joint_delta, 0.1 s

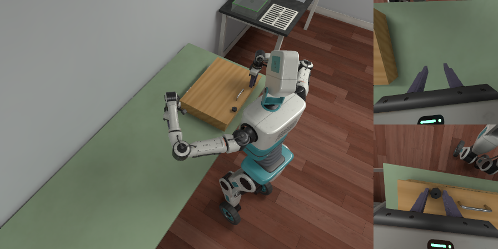R joints 66 67 -62 110 -97 99 -156, 418 -339 115, 0 0 -100, -29 96 0, 46. L joints 99 67 -85 100 -84 103 -123, 441 375 211, 0 -1 -100, -40 91 0, 52. Torso joints 354. Base. Camera -372 956 1621, 44 -37 -81, -64 -77 0

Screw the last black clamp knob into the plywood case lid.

R500500500500500500505460 B500500500
